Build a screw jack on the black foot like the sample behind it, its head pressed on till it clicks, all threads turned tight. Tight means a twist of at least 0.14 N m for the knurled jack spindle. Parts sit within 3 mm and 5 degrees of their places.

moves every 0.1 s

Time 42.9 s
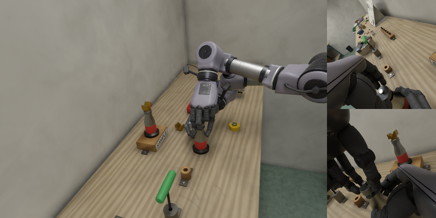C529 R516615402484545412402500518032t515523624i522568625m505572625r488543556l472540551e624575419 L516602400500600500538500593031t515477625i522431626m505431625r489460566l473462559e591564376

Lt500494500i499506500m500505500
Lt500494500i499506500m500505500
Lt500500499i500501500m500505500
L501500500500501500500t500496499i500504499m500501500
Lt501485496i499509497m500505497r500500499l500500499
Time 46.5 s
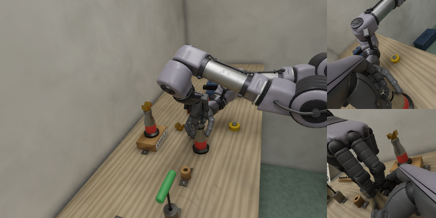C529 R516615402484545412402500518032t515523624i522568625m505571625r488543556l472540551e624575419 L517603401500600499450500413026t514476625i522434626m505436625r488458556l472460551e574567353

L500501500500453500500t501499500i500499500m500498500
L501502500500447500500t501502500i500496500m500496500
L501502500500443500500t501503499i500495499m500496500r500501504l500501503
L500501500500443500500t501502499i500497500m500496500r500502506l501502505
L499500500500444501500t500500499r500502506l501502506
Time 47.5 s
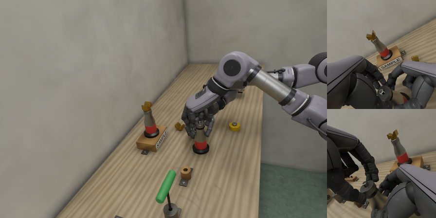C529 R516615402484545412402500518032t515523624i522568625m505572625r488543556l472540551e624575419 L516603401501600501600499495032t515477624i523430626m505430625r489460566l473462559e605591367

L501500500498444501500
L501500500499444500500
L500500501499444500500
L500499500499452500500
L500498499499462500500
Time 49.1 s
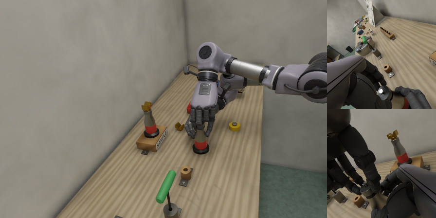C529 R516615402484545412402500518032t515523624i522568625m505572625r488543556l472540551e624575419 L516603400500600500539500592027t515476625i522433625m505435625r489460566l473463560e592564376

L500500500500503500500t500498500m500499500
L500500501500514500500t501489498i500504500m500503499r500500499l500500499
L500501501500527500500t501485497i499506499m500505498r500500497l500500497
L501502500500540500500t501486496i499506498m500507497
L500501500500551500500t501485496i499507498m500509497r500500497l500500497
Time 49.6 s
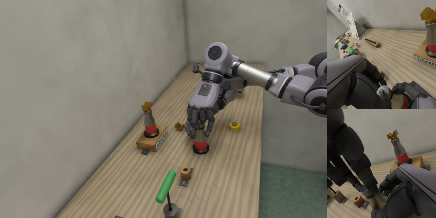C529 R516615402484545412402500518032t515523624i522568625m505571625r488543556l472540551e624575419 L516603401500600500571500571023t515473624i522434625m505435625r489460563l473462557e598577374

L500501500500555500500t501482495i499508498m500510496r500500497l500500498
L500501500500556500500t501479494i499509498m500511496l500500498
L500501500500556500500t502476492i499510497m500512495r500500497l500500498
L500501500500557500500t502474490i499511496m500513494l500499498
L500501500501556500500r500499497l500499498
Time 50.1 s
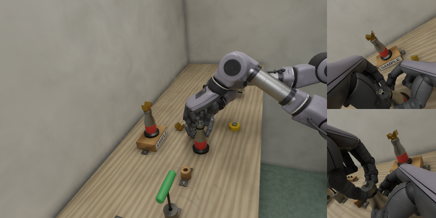C529 R516615402484545412402500518032t515523624i522568625m505572625r488543556l472540551e624575419 L516603401501600500596499473022t515473624i522435625m505436625r489460559l473462554e604592365

L500501500501555500500t502474491i499511497l500499498
L500500501500555500500r500499498
L500500501500557500500
L500501500500558499500m500512495r500499499l500499499
L500501500500555499500
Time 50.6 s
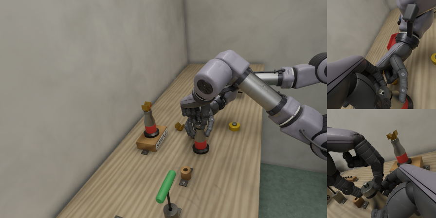C529 R516615402484545412402500518032t515523624i522568625m505572625r488543556l472540551e624575419 L516603401499600499525499403022t515473624i522435625m505436624r488458556l473461552e587589351

L500500500501555498500
L501500500501552498500
L501500500500543499500
L501500500500533499500
L501500500500523499500
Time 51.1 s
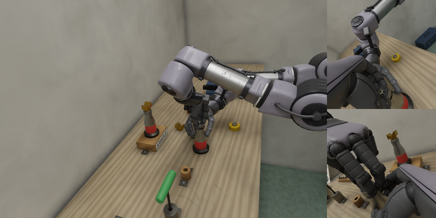C529 R516615402484545412402500518032t515523624i522568625m505572625r488543556l472540551e624575419 L516603401500600500443500418022t515473624i522435625m505436624r488458556l472460551e573563353

L501500500500511499500
hold
L501500500499500500500
hold
hold
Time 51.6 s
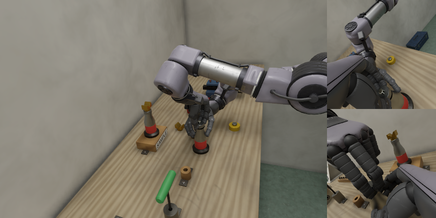C529 R516615402484545412402500518032t515523624i522568625m505572625r488543556l472540551e624575419 L516603401500600500435500424022t515473624i522435625m505436625r488458556l472460551e572557355

L501500500
hold
hold
hold
Lt501486497i500506499m500506498
L501500500499498499500t501500500i500501500m500501500
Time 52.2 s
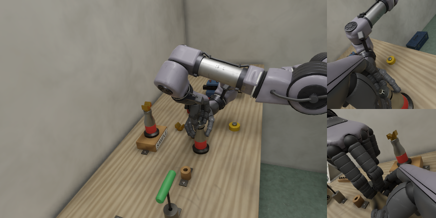C529 R516615402484545412402500518032t515523624i522568625m505572625r488543556l472540551e624575419 L516603401500600500435500424023t515473624i522435625m505436625r488458556l472460551e572557355

L500500500499488499500t500501500i500499500m500499500
L500501500500477500500
L501501499500465500500t499500500i500499500m500499500
L501501499499454499500i500499500m500498500
L501501500500447499500t501502500i500497500m500496500
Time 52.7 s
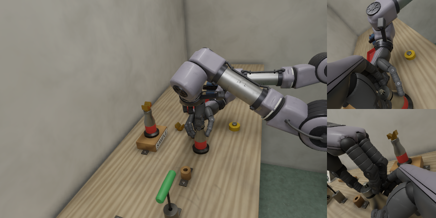C529 R516615402484545412402500518032t515523624i522568625m505572625r488543556l472540551e624575419 L516603401500600499490499401027t515476625i522433625m505434625r488458556l472460551e579579350

L500501500500444500500t501502499
L500500500500442500500t501502499i500499500
L500500500500442500500m500499500r500501502l500501502
L500500499500443500500t499500500i500499500m500499500r500501505l500501504
L500500499499443500500m500499500r500501505l500501505
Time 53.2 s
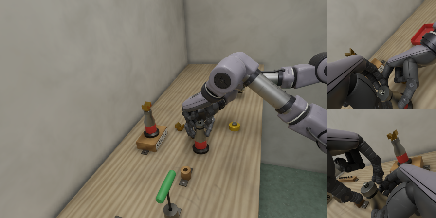C529 R516615402484545412402500518032t515523624i522568625m505572625r488543556l472540551e624575419 L516603401501600501582500443032t515478624i522431625m505431625r488459559l473461554e598594357

L500500500498444500500r500501506l500501505
L501500500498443500500r500501505l500501504
L501500500499443500500t500499500m500499500
L500500500499443500500r500500502l500500502
L500499500498444500500
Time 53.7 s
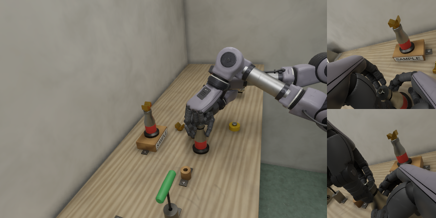C529 R516615402484545412402500518032t515523624i522568625m505572625r488543556l472540551e624575419 L516604401501600502590498544032t515477624i523430625m505430625r489460565l473462559e604587370

L500499500498444500500
L501499500499450500500
L500498499499461500500
L501499499499475500500
L500499499500489500500
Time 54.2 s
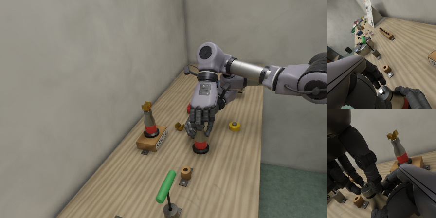C529 R516615402484545412402500518032t515523624i522568625m505571625r488543556l472540551e624575419 L516603401500600500540500592032t515477624i523430625m505429625r489460566l473462560e592565376

L501501499500498500500
hold
Lt500501500
Lt500498500i500503500m500503500
Lt500497500i500504500m500504500
Li500504500m500504500
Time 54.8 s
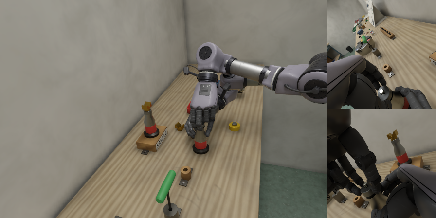C529 R516615402484545412402500518032t515523624i522568625m505572625r488543556l472540551e624575419 L516603400500600500538500592028t515476624i522433625m505433625r489460566l473462560e591564376

L500500501t500502500i500504500m500504500
L500500500500501500500i500504500m500504500
Li500499500m500504500
Li500499500m500505501
L501500501500501500500t501495500i500504499m500502499
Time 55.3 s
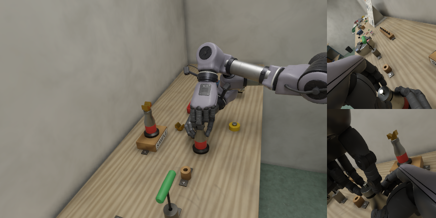C529 R516615402484545412402500518032t515523624i522568625m505572625r488543556l472540551e624575419 L516603400500600500539500592027t515478624i522434625m505437626r489460566l473462560e592564376

L500501501500509500500t501484497i499510498m500506497r500500498l500500498
L500501501500521500500t502475493i499514496m500511494r500500497
L500501501501536500500t502474492i499515495m500512494l500500497
L500501501500549500500t503474491i499517494m500514494r500500497
L501501500500554500500i499516495r500500497l500500498
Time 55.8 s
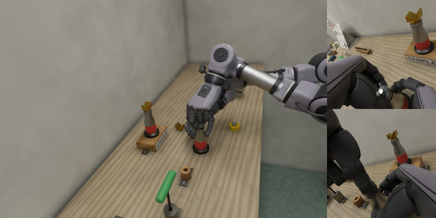C529 R516615402484545412402500518032t515523624i522568625m505571625r488543556l472540551e624575419 L516603401500600500585499553021t514473624i522436625m505438625r489460562l473462556e600580373

L501501500500556500500l500500498
L500501500500556500500r500499497l500500498
L500501501500557500500
L500501501500557500500r500499497l500499498
L501501500500556500500
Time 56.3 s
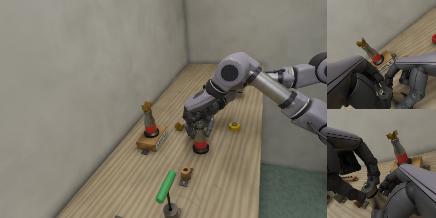C529 R516615402484545412402500518032t515523624i522568625m505571625r488543556l472540551e624575419 L516603401501600500593499462021t515474624i522436625m505438625r488459558l473462554e602593363

L501501500500556500500
L501501501501556500500m500512495r500499499l500499498
L501501501501556499500
L501501500500556499500
L501501500500555499500
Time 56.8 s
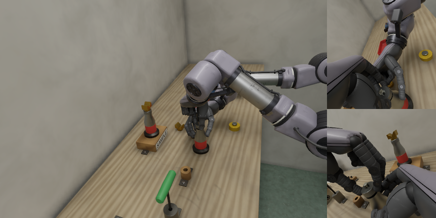C529 R516615402484545412402500518032t515523624i522568625m505571625r488543556l472540551e624575419 L516603401500600499502499400021t515474624i522436625m505438625r488458556l472460551e585586350

L501501500501553499500
L501501500501547499500
L501500499500537500500
L501500500500527500500
L501500500500515500500t502477493i499514495m500510496r500499499l500499499
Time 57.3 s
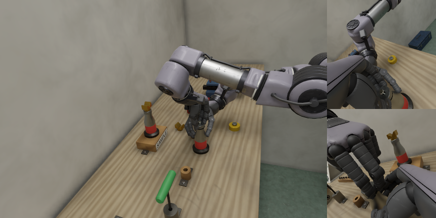C529 R516615402484545412402500518032t515523624i522568625m505571625r488543556l472540551e624575419 L516603401500600500436500423021t515474624i522436625m505438625r488458556l472460551e572559354

L501500500500505500500t502482495i499512496m500508497
hold
hold
Lt501485497i499509498m500506498
L500501500500498500500t500495499i500503499m500502499
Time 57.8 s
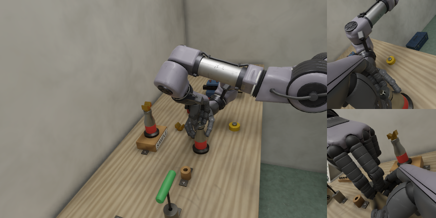C529 R516615402484545412402500518032t515523624i522568625m505571625r488543556l472540551e624575419 L517603401500600500435500424022t515475624i522436626m505438625r488457555l472460550e571556355

L500501500500488500500t500500499i500499500m500499500
L500501499500477500500t500500499
L501501499500465500500t501500500i500499500m500499500
L500501500500454500500t501500500i500499500m500499500
L500501500500447500500t501502500i500497500m500497500
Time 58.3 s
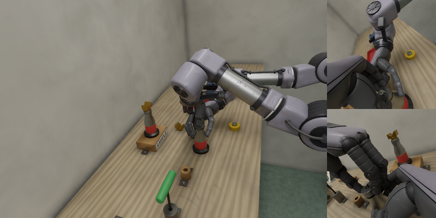C529 R516615402484545412402500518032t515523624i522568625m505572625r488543556l472540551e624575419 L516603401500600499491499400027t515477624i522434626m505436626r488457555l472460550e579579350

L500501500500445500500t500504500i500495500m500494500r500501503l500501503
L500501500500444500500t500502501r500501505l501502505
L500501500500443500500t500500501r500501505l501502506
L500500500500443501500t500497500r500501505l500502505
L500500499499443501500m500499500r500501505l500501504
